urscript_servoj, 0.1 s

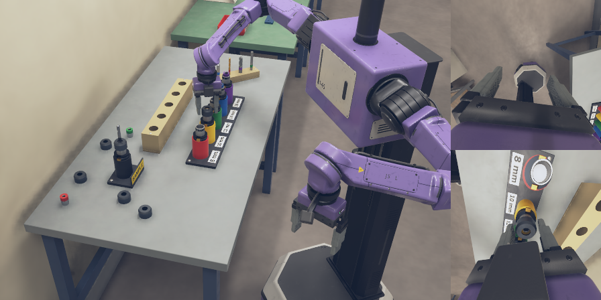R joints 128 83 34 121 -70 -86 -20, 399 -364 143, 0 0 -100, 99 -15 0, 50. L joints 149 97 41 120 -46 -126 -80, 390 422 271, 0 0 -100, 50 -87 0, 94. Torso joints 826. Base. Camera 869 1127 1125, -27 -75 -60, -94 33 1
servoj([2.2403, 1.4423, 0.5944, 2.1113, -1.2267, -1.5009, -0.3411]) # right
rq_move(118) # right
servoj([2.5938, 1.6887, 0.7112, 2.0870, -0.8039, -2.2003, -1.3945]) # left
rq_move(0) # left
set_torso([0.826])
set_base([0.000, 0.000, 0.0000])

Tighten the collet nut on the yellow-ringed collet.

servoj([2.2283, 1.4415, 0.6063, 2.1105, -1.2272, -1.5019, -0.9724]) # right
set_base([0.000, 0.000, -0.0004])
